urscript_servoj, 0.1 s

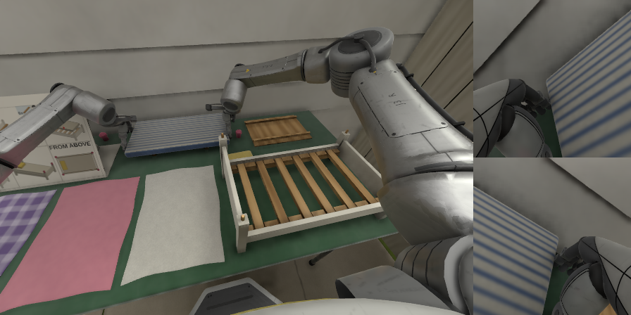R joints 97 41 -103 73 -106 51 -107, 764 -109 43, 0 3 -100, 99 -15 -1, 104, tips 9 -10 133, 24 112 135, 7 113 135, -11 113 132. L joints 59 53 -43 76 -134 72 -146, 772 323 44, 1 14 -99, -99 -11 -2, 104, tips 9 10 133, 24 -112 135, 6 -113 135, -11 -113 131. Torso joints 568. Base. Head -12 46. Camera 136 -16 507, 68 -14 -72, -21 -98 0
servoj([1.6867, 0.7200, -1.7905, 1.2738, -1.8466, 0.8877, -1.8746]) # right
rq_move(0) # right
set_thumb([0.009, -0.010, 0.133]) # right
set_index([0.024, 0.112, 0.135]) # right
set_middle([0.007, 0.113, 0.135]) # right
set_ring([-0.011, 0.113, 0.132]) # right
servoj([1.0308, 0.9307, -0.7464, 1.3264, -2.3376, 1.2634, -2.5506]) # left
rq_move(0) # left
set_thumb([0.009, 0.010, 0.133]) # left
set_index([0.024, -0.112, 0.135]) # left
set_middle([0.006, -0.113, 0.135]) # left
set_ring([-0.011, -0.113, 0.131]) # left
set_torso([0.568])
set_base([0.000, 0.000, 0.0000])
set_head([-0.2084, 0.8017])

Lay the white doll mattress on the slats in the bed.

servoj([1.7005, 0.7240, -1.7858, 1.2788, -1.8361, 0.9008, -1.8765]) # right
set_index([0.026, 0.111, 0.135]) # right
set_ring([-0.011, 0.112, 0.132]) # right
servoj([1.0472, 0.9312, -0.7474, 1.3337, -2.3357, 1.2827, -2.5408]) # left
set_index([0.026, -0.112, 0.135]) # left
set_base([0.000, 0.000, 0.0002])
set_head([-0.2072, 0.8017])
